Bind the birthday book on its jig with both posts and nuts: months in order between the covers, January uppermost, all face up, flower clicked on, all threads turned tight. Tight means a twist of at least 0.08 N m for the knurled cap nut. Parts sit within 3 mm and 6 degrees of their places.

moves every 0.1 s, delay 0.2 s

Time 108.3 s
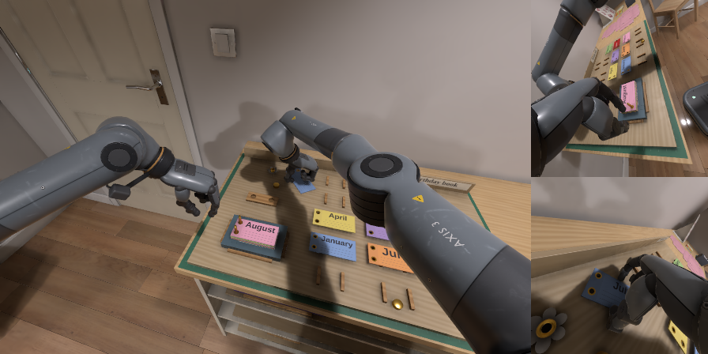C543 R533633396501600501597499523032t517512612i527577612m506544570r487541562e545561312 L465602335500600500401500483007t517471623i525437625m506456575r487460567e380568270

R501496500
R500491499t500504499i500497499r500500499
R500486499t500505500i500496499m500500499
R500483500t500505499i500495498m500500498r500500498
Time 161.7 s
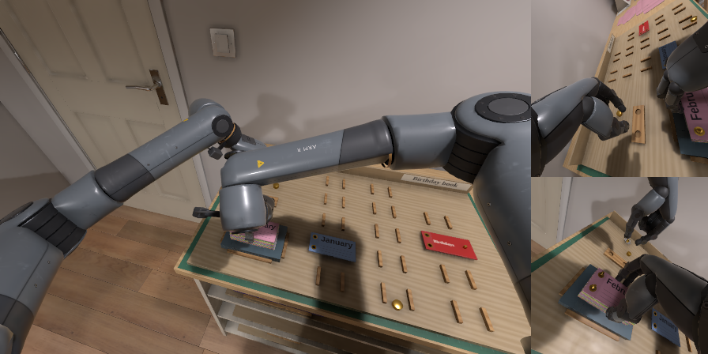C543 R494621338500600500527500596053t517512623i527581625m506582625r486542556e570538310 L494608371500600500403500475007t517471623i525437625m506456575r487460567e412577302

R500501499
R500503499t500508499i500496499m500496499
Rt500503500i500499500m500499500
R500502500t500499500i500501500m500501500
Rt500499500i500501500m500502500
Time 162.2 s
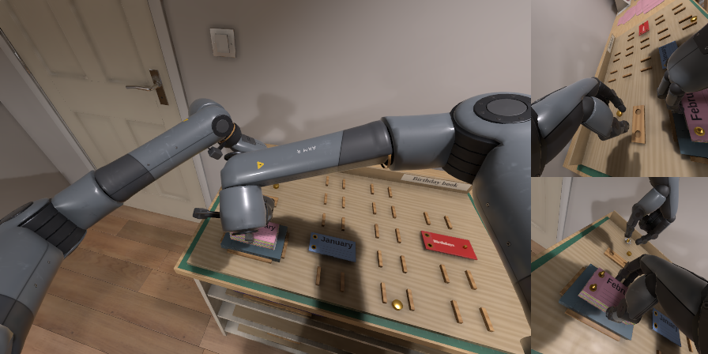C543 R494622338500600501527499596053t517512623i527581625m506582625r486542556e570538311 L494608371500600500403500475007t517471623i525437625m506456575r487460567e412577302

Rt500498500i500502500m500502500
Rt500498500i500503500m500503500
Rt500496500i500504500m500504500
Rm500503500
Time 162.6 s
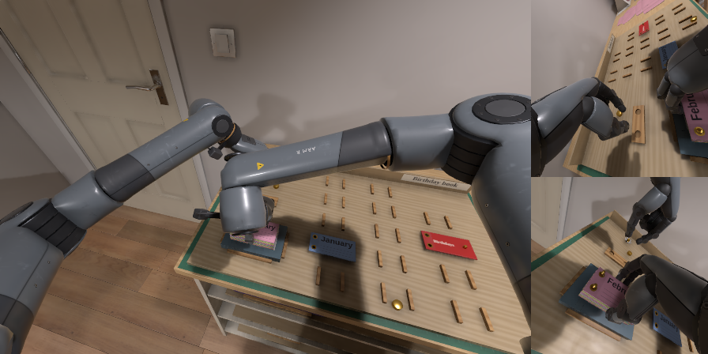C543 R494622338500600500527500596057t516510623i527583625m506584625r486542556e570539311 L494608371500600500403500475007t517471623i525437625m506456575r487460567e412577302

Rr500499505
hold
R501499500t501500500r500499505
R504494499r500499506
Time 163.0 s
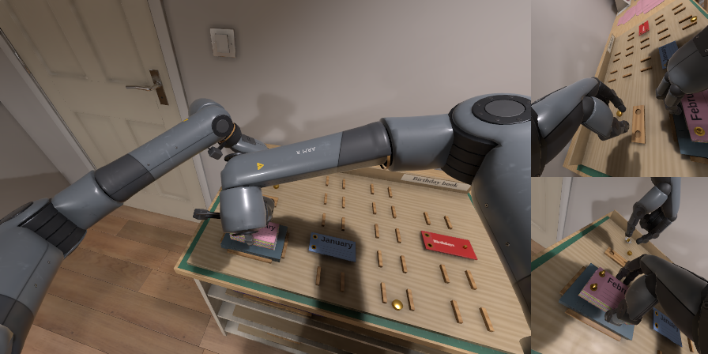C543 R494622338500600500527500596064t516506623i527587625m506587625r487542557e570539311 L494608371500600500403500475007t517471623i525437625m506456575r487460567e412577302

R508489498
R518488496r500499504
R529490495r500500502
R541495494
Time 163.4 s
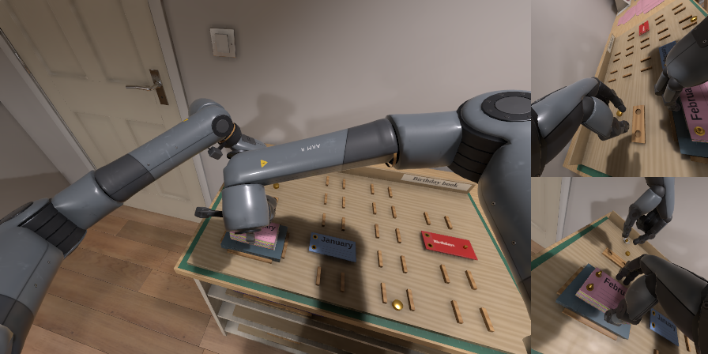C543 R496620337500600500527500596064t517506623i527587625m506587625r487541564e572537310 L494608371500600500403500475007t517471623i525437625m506456575r487460567e412577302

R549500493r500500501
R552504492
R552504492
R551504492500500499500
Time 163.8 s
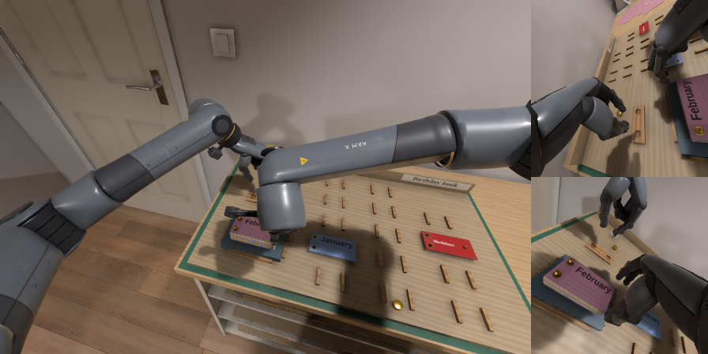C543 R513617335499600500527500596064t517506623i527587625m506587625r487540566e588533303 L494608371500600500403500475007t517471623i525437625m506456575r487460567e412577302

R550504492
R545507493
R537509495
R522512497
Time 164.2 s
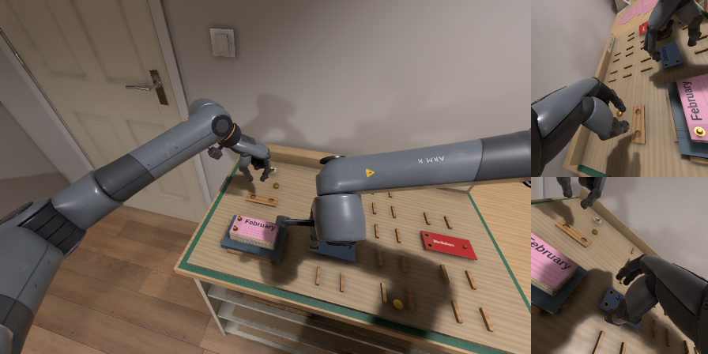C543 R535619331500600500527500596064t517506623i527587625m506587625r487540567e606531288 L494608371500600500403500475007t517471623i525437625m506456575r487460567e412577302

R509513499
R502508500
R500502500
hold
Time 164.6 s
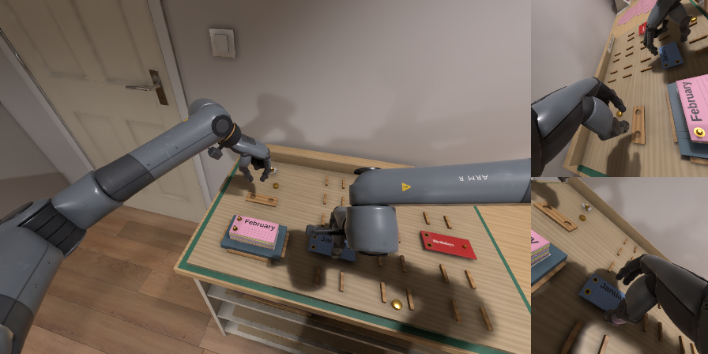C543 R546624329500600500527500596064t517506623i527587625m506587625r487540567e613532280 L494608371500600500403500475007t517471623i525437625m506456575r487460567e411577302

hold
R499507501
R498515503e494504510
R499517502
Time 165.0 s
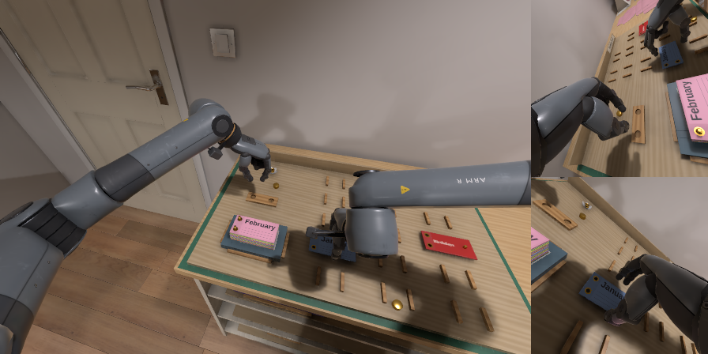C543 R546625329500600500527500596064t517506623i527587625m506587625r487540567e613533281 L494608371500600500403500475007t517471623i525437625m506456575r487460567e412577302

R499514501
R500509499
hold
hold
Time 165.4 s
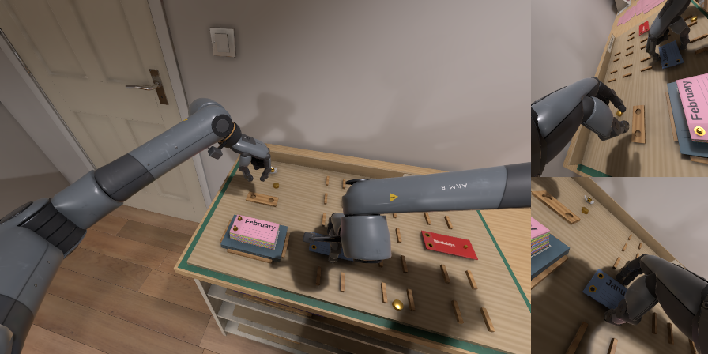C543 R546631330500600500527500596064t517506623i527587625m506587625r487540567e611535284 L494608371500600500403500475007t517471623i525437625m506456575r487460567e412577302

Rt500504500i500497500m500497500
Rt500509500i499492500m500492500
Rt500502500i500497500m500495500
Rt500505500i500498500m500498500r500500499
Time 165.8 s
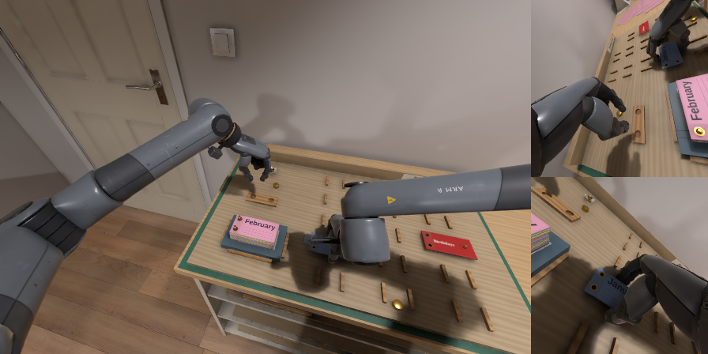C543 R546632330500600500527500596064t517507623i527587625m506587625r487540567e611535285 L494608371500600500403500475007t517471623i525437625m506456575r487460567e412577302

Rt500509500i500498500m500498500r500500497
Rt500512499i500496499m500497499
Ri500496500m500496499r500500497
Rt501511499i500494500m500494499r500500497
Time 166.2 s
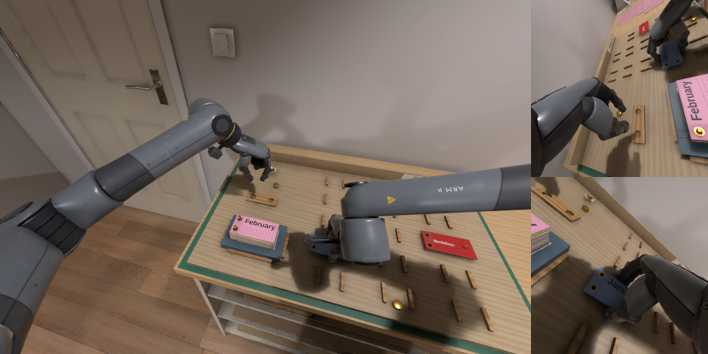C543 R546632330500600500527500596055t517512624i527583625m506583625r487540565e611535285 L494608371500600500403500475007t517471623i525437625m506456575r487460567e412577302

R500499500m500493499r500500497
R500493500r500500497
R500486500r500500497
R500477500500499500500
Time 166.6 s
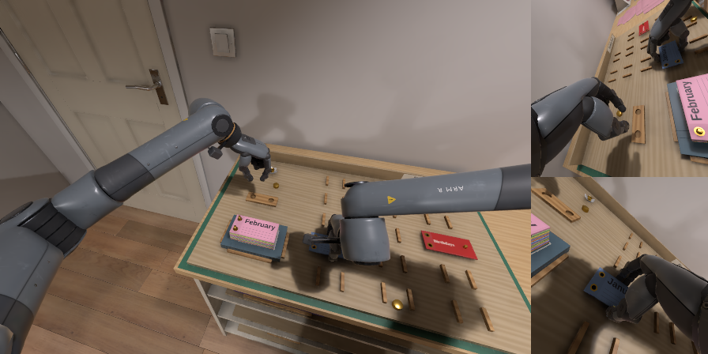C543 R546632330500600500527500596054t517513623i527583625m506583624r487540561e611535284 L494608371500600500403500475007t517471623i525437625m506456575r487460567e412577302

R499469500r500501497
R494468500
R486474501
R471484503
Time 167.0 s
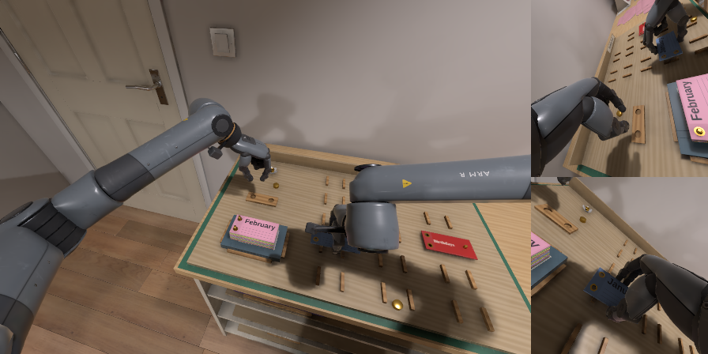C543 R545621330500600500526500596053t517513623i527583625m506583624r487541558e613531280 L494608371500600500403500475007t517471623i525437625m506456575r487460567e412577302

R457493505m500494499r500501499
R449497506e458501543
R447498506500501500500
R447498506
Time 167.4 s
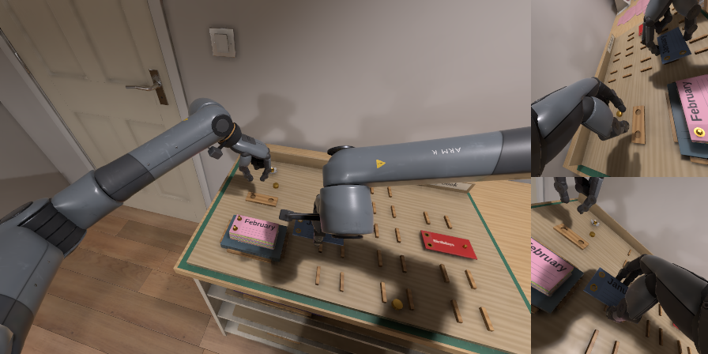C543 R533615331500600500526500596053t517513623i527583625m506583624r487541557e606529288 L494608371500600500403500475007t517471623i525437625m506456575r487460567e411577302

R448498506
R450498507
R455500508
R466502507
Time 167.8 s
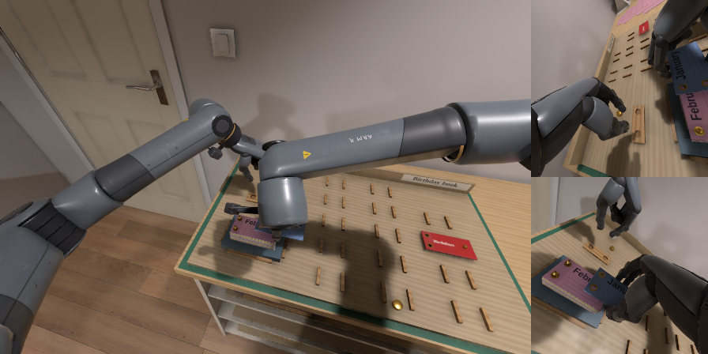C543 R508614335500600500527500596053t517513623i527582625m506583624r486542556e586531304 L494608371500600500403500475007t517471623i525437625m506456575r487460567e412577302

R479505505
R490507503500500501500
R497508501
R500505500
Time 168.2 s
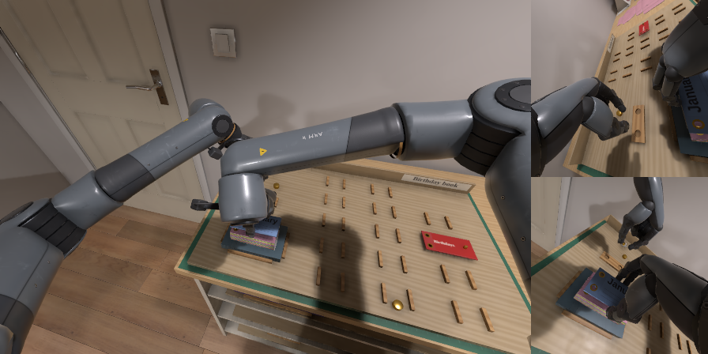C543 R495615337501600500527500596053t517513623i527582625m506583624r486542556e572534309 L494608371500600500403500475007t517471623i525437625m506456575r487460567e412577302

hold
hold
R501500500
hold
hold
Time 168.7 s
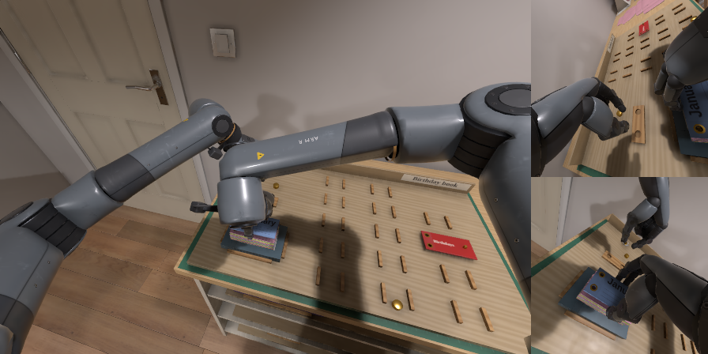C543 R494617338500600500527500596053t517513623i527582625m506583624r486542556e570535310 L494608371500600500403500475007t517471623i525437625m506456575r487460567e412577302

hold
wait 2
R500501499
R500503499
R500506499
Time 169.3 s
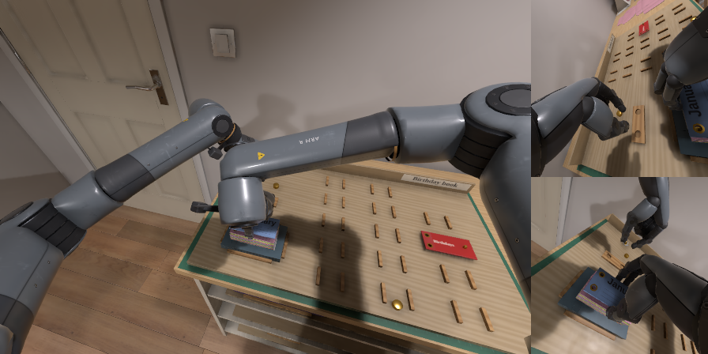C543 R495617338500600500527500596053t517513623i527582625m506583624r486542556e570535310 L494608371500600500403500475007t517471623i525437625m506456575r487460567e412577302

R499507500
R499508500
R500507500
R500504499
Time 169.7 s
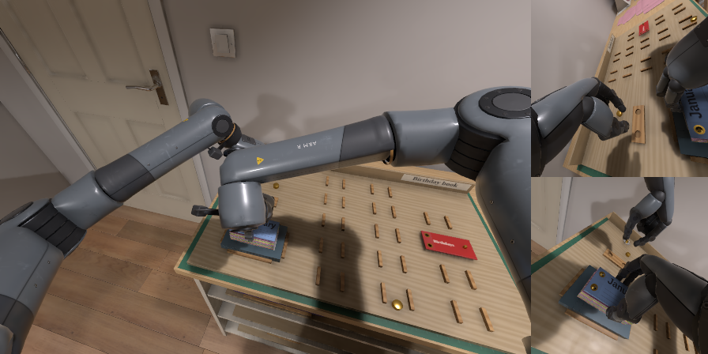C543 R494620338500600500527500596053t517513623i527583625m506583624r486542556e570537310 L494608371500600500403500475007t517471623i525437625m506456575r487460567e412577302

hold
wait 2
R500502500
Rt501508500i500495500m500496500
Rt500503500i500498500m500499500
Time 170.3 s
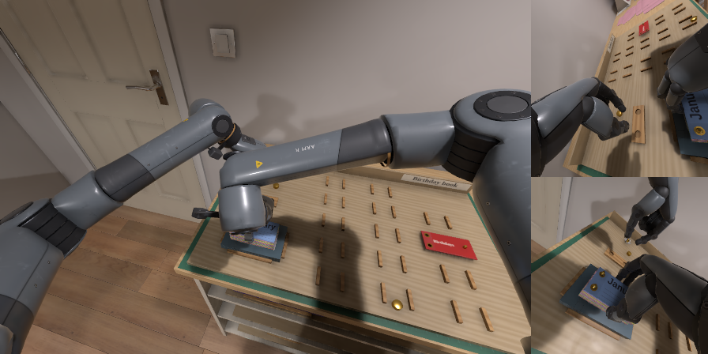C543 R494621338500600500527500596053t517513623i527582625m506582624r486542556e569538311 L494608371500600500403500475007t517471623i525437625m506456575r487460567e412577302

Rt500499500i500501500m500501500
Rt500499500i500502500m500501500
Rt500498500i500502500m500502500
Rt500498500i500503500m500503500
Rt500496500i500504500m500504500
Ri500502500m500502500r500500501
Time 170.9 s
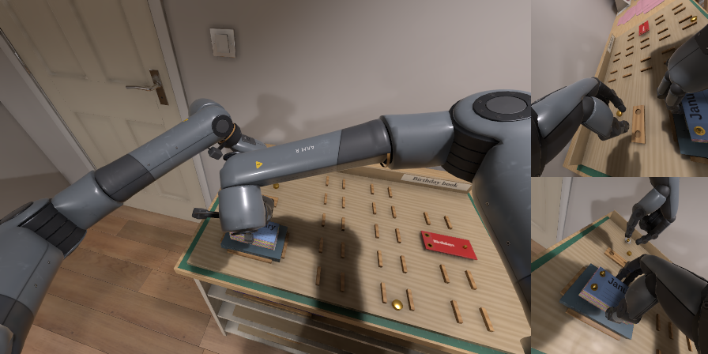C543 R494622337500600500527500596057t517511623i527584625m506584624r486542556e569538311 L494608371500600500403500475007t517471623i525437625m506456575r487460567e412577302

Rr500499505
hold
R501499500r500499505
R504494499r500499505
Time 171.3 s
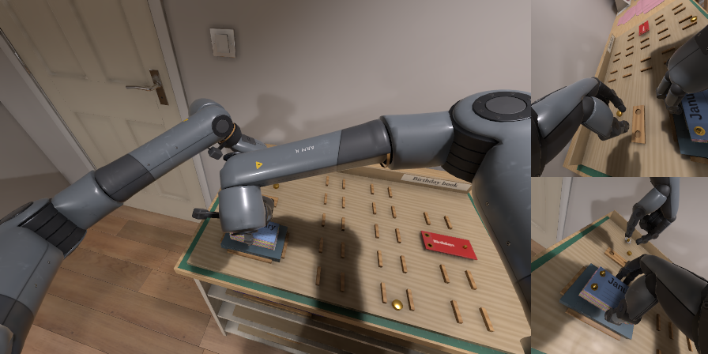C543 R494622337500600500527500596063t517507624i527587625m506587624r487542558e569538311 L494608371500600500403500475007t517471623i525437625m506456575r487460567e412577302

R510489498r500499505
R521487497
R533489497r500500502
R545495497
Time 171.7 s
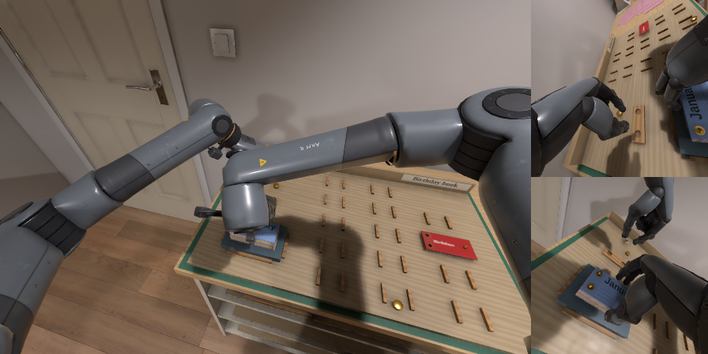C543 R496619337500600500527500596064t517507624i527587625m506587624r487540564e572536310 L494608371500600500403500475007t517471623i525437625m506456575r487460567e412577302

R552500497
R554502497
R554501498
R555502497500500499500
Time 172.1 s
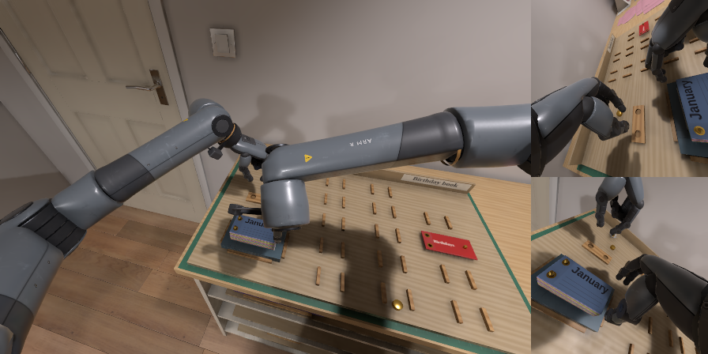C543 R514617336500600500527500596064t517507624i527587625m506587624r487540566e589532302 L494608371500600500403500475007t517471623i525437625m506456575r487460567e412577302

R555502497
R555502497e536494454
R555501498e531494451
R555501498
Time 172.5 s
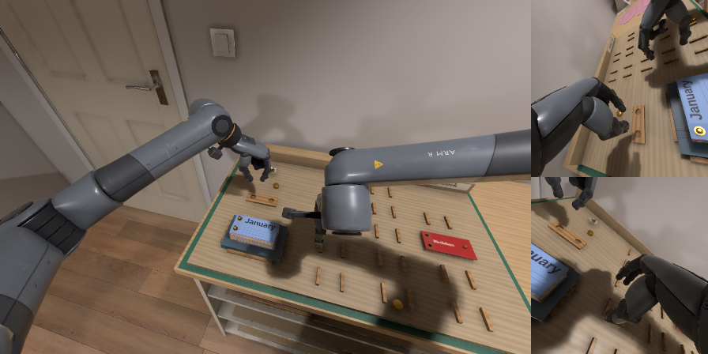C543 R538618334500600500527500596064t517507624i527587625m506587624r487540566e608530286 L494608371500600500403500475007t517471623i525437625m506456575r487460567e412577302

R555501498
R555502498
R555501498
R555501498
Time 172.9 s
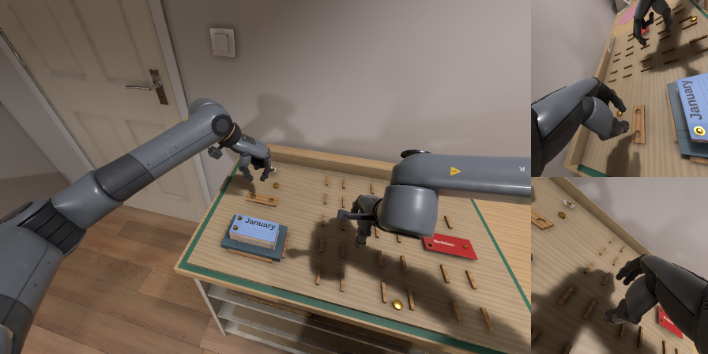C543 R559618333500600500527500596064t517507624i527587625m506587624r487540566e621529263 L494608371500600500403500475007t517471623i525437625m506456575r487460567e412577302

R555501498500499500500
R555502498
R555501498
R554501498
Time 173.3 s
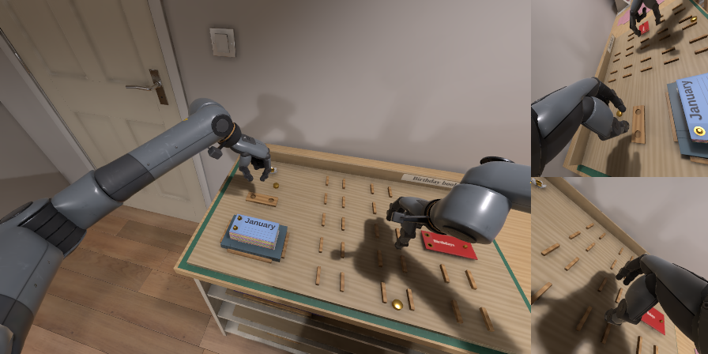C543 R587619332500600500526500596064t517507624i527587625m506587624r487540566e625530242 L494608371500600500403500475007t517471623i525437625m506456575r487460567e412577302

R553502498
R549505498
R542508499
R526511499
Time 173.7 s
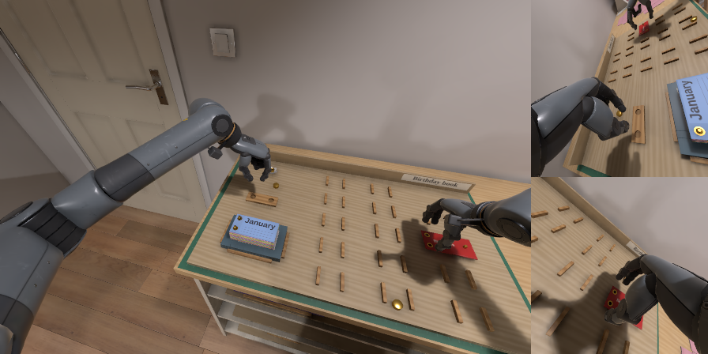C543 R608619331500600500526500596064t517507624i527587625m506587624r487540566e625530231 L494608371500600500403500475007t517471623i525437625m506456575r487460567e412577302

R511513500
R502509500
hold
hold
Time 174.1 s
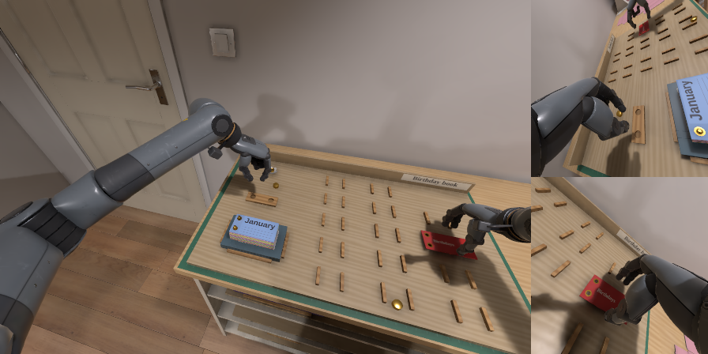C543 R623623330500600500526500597064t517507624i527587625m506587624r487540566e625530231 L494608371500600500403500475007t517471623i525437625m506456575r487460567e411577302

hold
hold
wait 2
R499499500
hold
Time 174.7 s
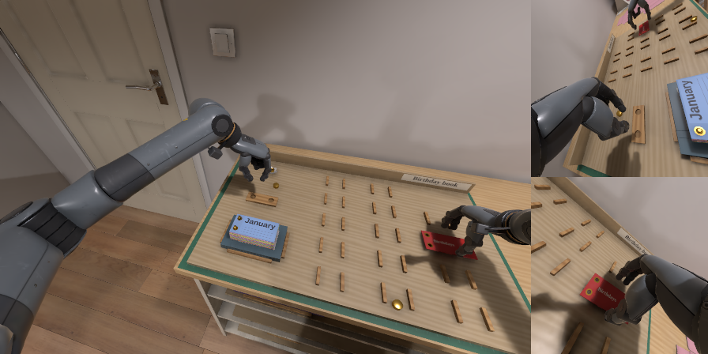C543 R623625330500600500526500597064t517507624i527587625m506587624r487540566e625530232 L494608371500600500403500475007t517471623i525437625m506456575r487460567e412577302

hold
hold
R500508500
R501515500
R501517500
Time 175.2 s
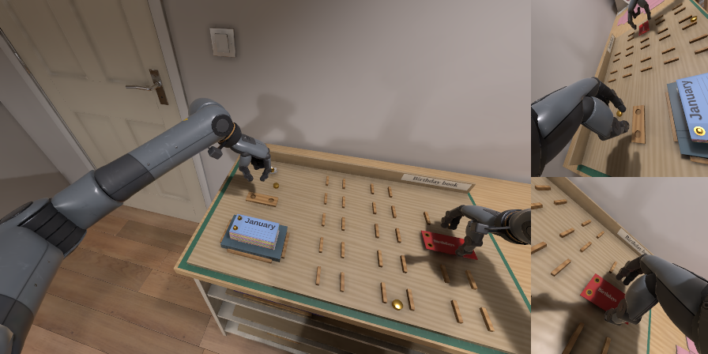C543 R623625330500600500526500597064t517507624i527587625m506587624r487540566e625530232 L494608371500600500403500475007t517471623i525437625m506456575r487460567e412577302

R500515500
R500509500
hold
hold
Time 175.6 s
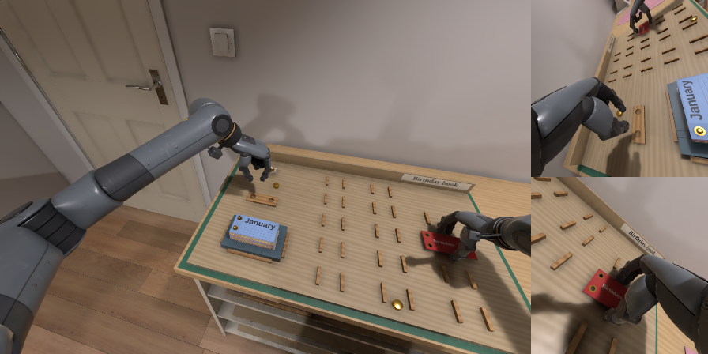C543 R623630330500600500526500597064t517507624i527587625m506587625r487540566e625531236 L494608371500600500403500475007t517471623i525437625m506456575r487460567e412577302

Rt500503500i500498500m500497500
Rt500509500i499493500m500492500
Rt500512500i499489500m500488500
Rt500502500i500499500m500499500
Rt500505500i500501500m500500499r500500499
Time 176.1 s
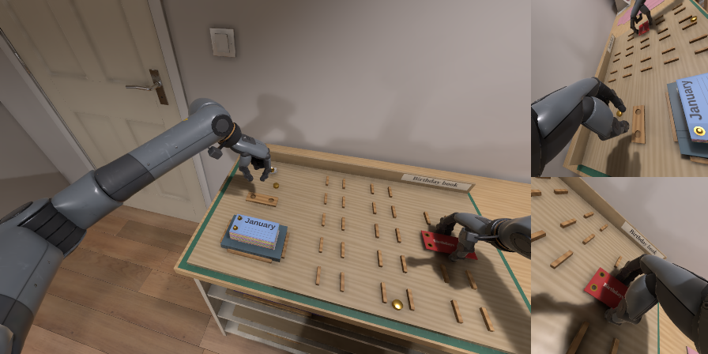C543 R623632330500600500526500597059t517509624i527585625m506584625r487540566e625531236 L494608371500600500403500475007t517471623i525437625m506456575r487460567e412577302

Rt501510499i500500499m500499499r500500497
Ri500497499m500496499
Rt501510499i500494499m500493499r500500497
R499499500i499493500m500492499r500500497
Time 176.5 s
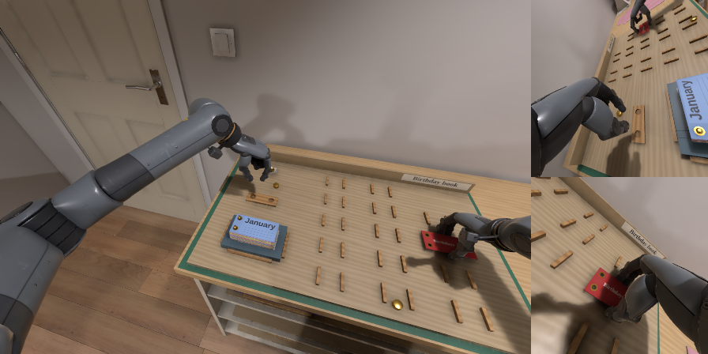C543 R623632330500600500526500597055t517512624i527583625m506583624r487540566e626531236 L494608371500600500403500475007t517471623i525437625m506456575r487460567e412577302

R499493500
R500484500t500510499r500500497
R501474500m500494499r500500497
R499467499e498501478
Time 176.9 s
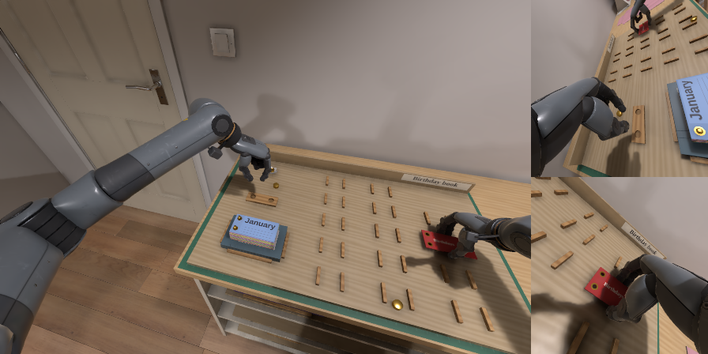C543 R623631330500600500526500597052t517513623i527582624m506581624r487540562e625531236 L494608371500600500403500475007t517471623i525437625m506456575r487460567e412577302

R492468499r500501497e498503480
R483473501e498500488
R469485500
R455494501
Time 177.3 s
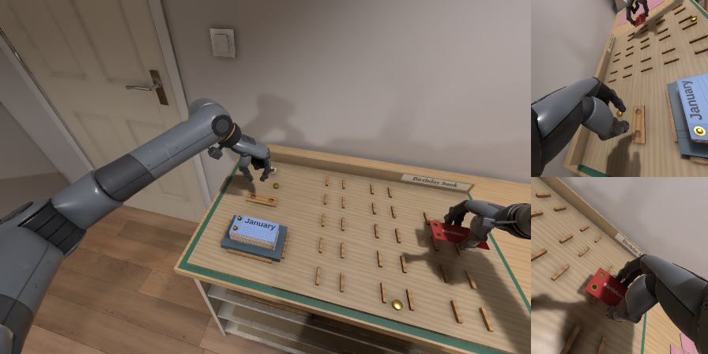C543 R622620330500600500526500596051t516513623i527581625m506581624r487540559e624531228 L494608371500600500403500475007t517471623i525437625m506456575r487460567e412577302

R447499502t501510499r500502499
R445500502
R445500501
R444500501
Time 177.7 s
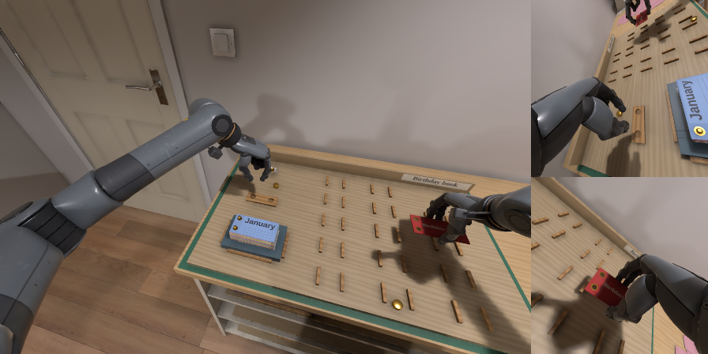C543 R604614331500600500526500596051t516513623i527581625m506581624r487542557e625530230 L494608371500600500403500475007t517471623i525437625m506456575r487460567e412577302

R444500502
R444499502e495496546
R444499501e489495552
R444500501
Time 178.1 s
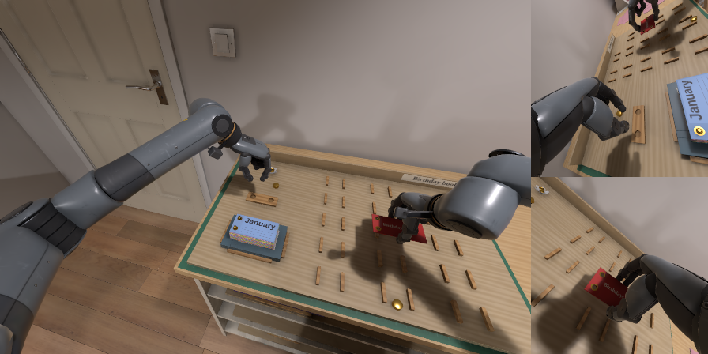C543 R580614332500600500526500597051t516513623i527581625m506581624r486543556e625529245 L494608371500600500403500475007t517471623i525437625m506456575r487460567e412577302

R444500501500501500500
R444500501
R445500502e467498555
R445500501
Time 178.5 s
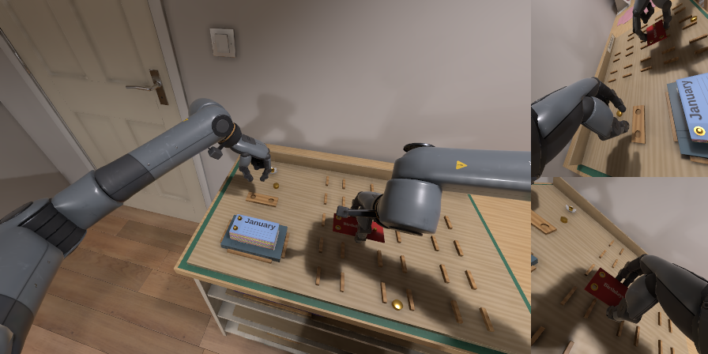C543 R555614333500600500527500596051t516513623i527581625m506581624r486543556e619528268 L494608371500600500403500475007t517471623i525437625m506456575r487460567e412577302

R444499501
R444499501
R444499501
R444500502
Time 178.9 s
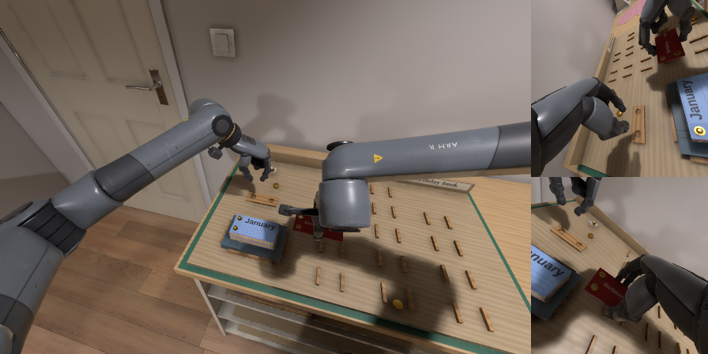C543 R531614334501600500527500596051t516513623i527581625m506581624r486543556e603528291 L494608371500600500403500475007t517471623i525437625m506456575r487460567e412577302

R446500504
R449500506500500501500
R461502506
R475504505
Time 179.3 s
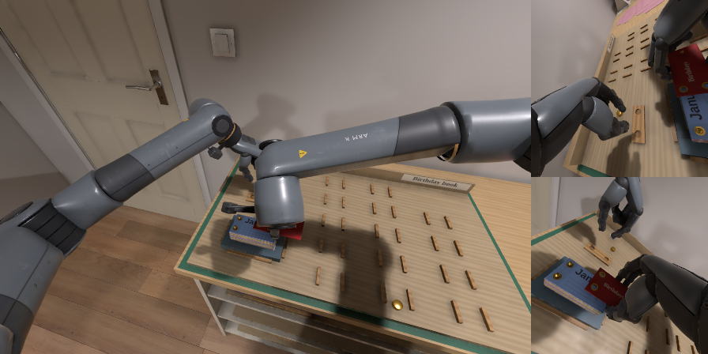C543 R507614335501600500527500596051t516513623i527581625m506581624r486543556e582531305 L494608371500600500403500475007t517471623i525437625m506456575r487460567e412577302

R489507503
R497509501
hold
hold
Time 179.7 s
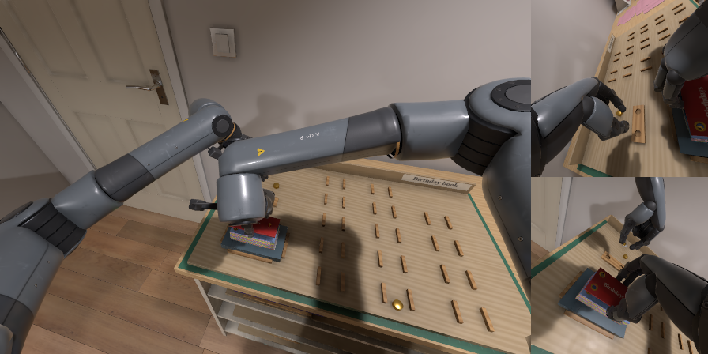C543 R494616337500600500527500596051t516513623i527581625m506581624r486543556e570534310 L494608371500600500403500475007t517471623i525437625m506456575r487460567e412577302

hold
R500502500
R500504500500499500500
R500508500
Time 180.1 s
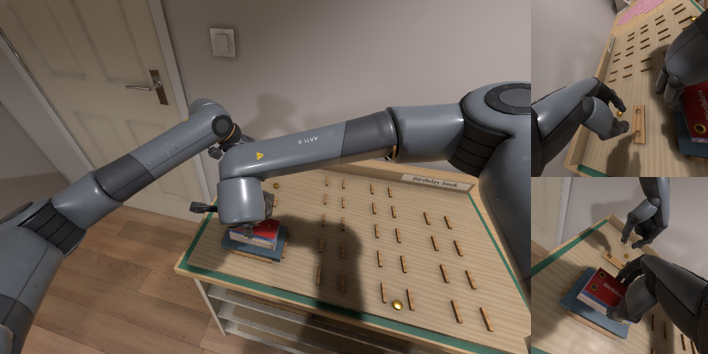C543 R494617338500600500527500596051t516513623i527581625m506581624r486543556e570535310 L494608371500600500403500475007t517471623i525437625m506456575r487460567e412577302

R500511499
R500508499
hold
R501504499499500500500
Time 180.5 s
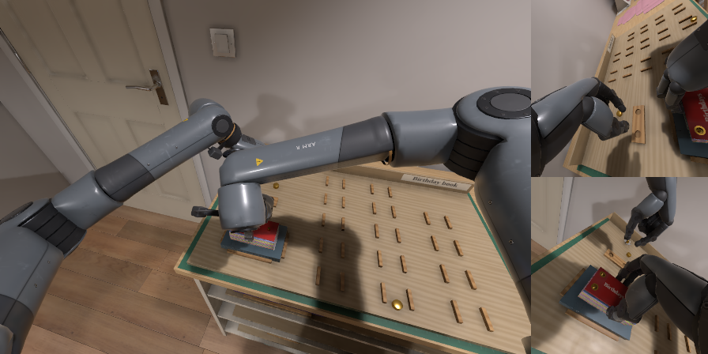C543 R494620338500600501526499596052t516513623i527581625m506581624r486543556e569537310 L494608371500600500403500475007t517471623i525437625m506456575r487460567e412577302

hold
R500504500
R500500500500500500500
hold
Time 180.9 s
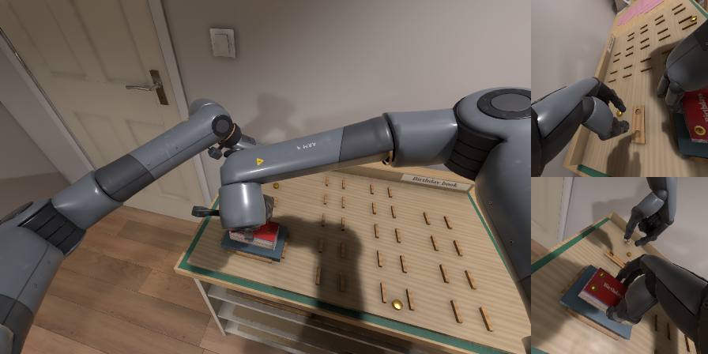C543 R494620338500600500527500596052t516513623i527581625m506581624r486543556e570537311 L494608371500600500403500475007t517471623i525437625m506456575r487460567e412577302

hold
R500501500
hold
R500500500
hold
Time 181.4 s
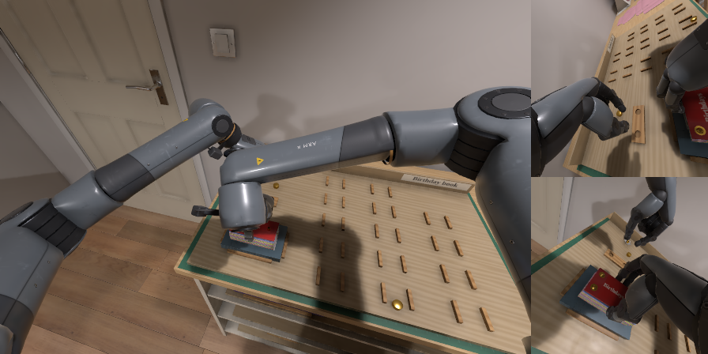C543 R494620338500600500527500596052t516513623i527581625m506581624r486543556e570537310 L494608371500600500403500475007t517471623i525437625m506456575r487460567e412577302

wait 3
R500500500
hold
hold
Rt502510500i500496500m500496500
Rt501504500i500499500m500498500
